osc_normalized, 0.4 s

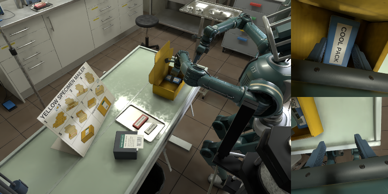R 462 -114 126, 17 15 -97, 4 -99 -14, 66. L 555 35 24, 21 1 -98, 6 -100 0, 57. Base. Camera 158 1011 909, 38 -59 -72, -84 -54 0

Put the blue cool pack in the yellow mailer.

[0.000, 0.000, 0.000, 0.000, 0.000, 0.000, -0.21, -0.003, 0.004, -0.031, 0.000, 0.000, 0.000, 0.02, 0.000, 0.000, 0.000]
